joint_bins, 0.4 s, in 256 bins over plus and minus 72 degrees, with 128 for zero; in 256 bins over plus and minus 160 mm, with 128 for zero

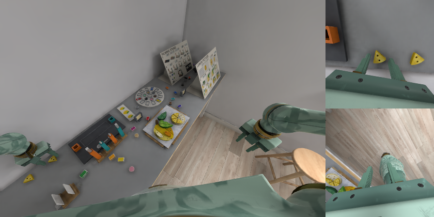R joints 48 96 -74 135 93 -79 -44, 248 -398 192, 0 -1 -100, -94 -34 1, 42. L joints 68 64 -117 56 126 -51 37, 372 588 25, -1 0 -100, -61 79 1, 51. Torso joints 435. Base. Head -8 50. Camera 113 -11 668, 64 -9 -77, -14 -99 0

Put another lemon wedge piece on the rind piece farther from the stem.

128 128 128 128 128 128 128 97 124 125 130 123 131 129 125 117 128 128 128 128 128 128
